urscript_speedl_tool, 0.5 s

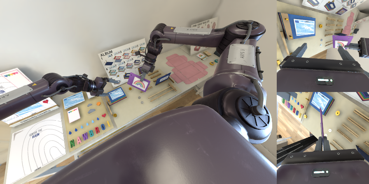R 26 488 404, -31 89 -32, 29 41 86, 5. L -176 504 339, 61 71 35, 61 -71 36, 110. Base. Head -31 58. Camera 700, 0 85 53, 100 0 0

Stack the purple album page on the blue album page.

speedl(in_tool([0.041, -0.091, 0.071, 0.44, 0.35, 0.98]), a=5) # right
rq_move(255) # right
speedl(in_tool([0.000, 0.097, 0.097, 0.00, 0.00, 0.00]), a=5) # left
rq_move(0) # left
set_base([0.000, 0.000, 0.000])
set_head([0.00, 0.00])
